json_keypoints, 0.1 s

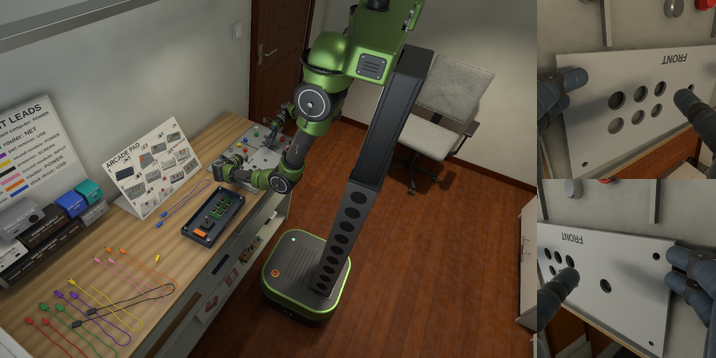R 451 -241 59, 19 59 -79, 3 -80 -59, 72, tips 0 -49 146, 12 41 148, -12 40 148. L 468 -3 64, 9 -58 -81, -16 -81 56, 79, tips 0 49 146, 12 -39 147, -12 -55 145. Base. Camera -114 995 1184, 27 -64 -72, -89 -45 7
{"right": {"points": [428.3, -311.3, 153.1, 449.0, -203.6, 86.1, 452.3, -277.7, 31.4], "thumb": [0.0, -49.0, 145.7], "index": [11.5, 40.6, 148.2], "middle": [-11.5, 40.1, 147.8]}, "left": {"points": [457.2, 66.5, 160.9, 460.0, -43.3, 91.6, 476.2, 37.3, 35.8], "thumb": [0.0, 49.2, 145.5], "index": [11.5, -39.3, 146.5], "middle": [-11.5, -55.3, 144.9]}, "base": [0.0, 0.0, 0.000]}

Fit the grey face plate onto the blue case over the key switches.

{"right": {"points": [437.2, -307.8, 151.0, 456.6, -204.4, 81.6, 460.4, -265.5, 34.5], "thumb": [0.0, -48.8, 145.7], "index": [11.5, 27.5, 146.9], "middle": [-11.5, 28.0, 146.7]}, "left": {"points": [461.8, 67.3, 159.7, 466.9, -38.2, 88.7, 480.2, 29.2, 39.7], "thumb": [0.0, 49.0, 145.5], "index": [11.5, -39.0, 147.3], "middle": [-11.5, -35.2, 145.0]}, "base": [0.0, -0.1, 0.000]}
